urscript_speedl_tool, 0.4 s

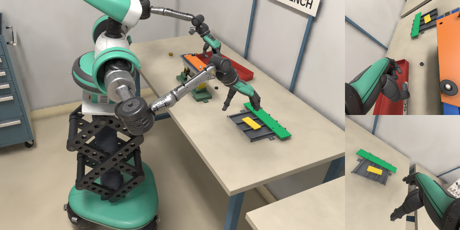R 272 679 1011, 1 100 0, 98 -1 20, 96, tips 15 -12 123, 21 106 124, 4 106 125, -13 107 122, -28 104 102. L 232 774 1607, 0 100 0, -86 0 51, 18, tips 17 -24 106, 17 -70 108, 6 -43 74, -10 -40 66, -21 -39 60. Base. Camera 1750, 1 58 81, 100 -2 0

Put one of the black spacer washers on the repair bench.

speedl(in_tool([0.000, 0.000, 0.000, 0.00, 0.00, 0.00]), a=5) # right
rq_move(0) # right
set_thumb([0.000, 0.000, 0.000]) # right
set_index([0.000, 0.000, 0.000]) # right
set_middle([0.000, 0.000, 0.000]) # right
set_ring([0.000, 0.000, 0.000]) # right
set_little([0.000, 0.000, 0.000]) # right
speedl(in_tool([0.041, -0.053, 0.034, 0.02, 0.01, 0.72]), a=5) # left
rq_move(208) # left
set_thumb([0.000, 0.000, 0.000]) # left
set_index([0.000, 0.000, 0.000]) # left
set_middle([0.000, 0.000, 0.000]) # left
set_ring([0.000, 0.000, 0.000]) # left
set_little([0.000, 0.000, 0.000]) # left
set_base([0.000, 0.000, 0.000])
